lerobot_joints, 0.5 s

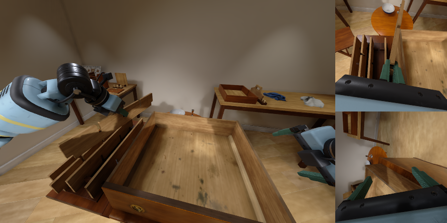R joints 92 63 -46 131 -121 92 120, 509 -299 1070, 67 -1 -74, -67 -45 -60, 110. L joints 105 60 -54 115 -107 87 36, 554 290 1109, 59 -14 -79, -24 -97 0, 9. Torso joints 417. Base. Head 13 30. Camera 197 20 1350, 85 19 -50, 22 -98 0
{"right_j1.pos": 91.5, "right_j2.pos": 63.1, "right_j3.pos": -46.4, "right_j4.pos": 130.9, "right_j5.pos": -121.1, "right_j6.pos": 92.4, "right_j7.pos": 119.8, "right_grip.pos": 100, "left_j1.pos": 105.2, "left_j2.pos": 59.6, "left_j3.pos": -54.2, "left_j4.pos": 114.7, "left_j5.pos": -107.0, "left_j6.pos": 86.8, "left_j7.pos": 35.9, "left_grip.pos": 8, "t1.pos": 417.3, "forward.pos": 0.0, "left.pos": 0.0, "turn_left.pos": 0.0, "pan.pos": 12.5, "tilt.pos": 29.8}

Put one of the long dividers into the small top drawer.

{"right_j1.pos": 91.5, "right_j2.pos": 63.2, "right_j3.pos": -46.4, "right_j4.pos": 130.9, "right_j5.pos": -121.1, "right_j6.pos": 92.4, "right_j7.pos": 119.8, "right_grip.pos": 100, "left_j1.pos": 106.0, "left_j2.pos": 50.8, "left_j3.pos": -55.6, "left_j4.pos": 108.9, "left_j5.pos": -100.5, "left_j6.pos": 81.9, "left_j7.pos": 20.0, "left_grip.pos": 0, "t1.pos": 417.5, "forward.pos": -0.1, "left.pos": 0.0, "turn_left.pos": 0.0, "pan.pos": 12.5, "tilt.pos": 29.8}
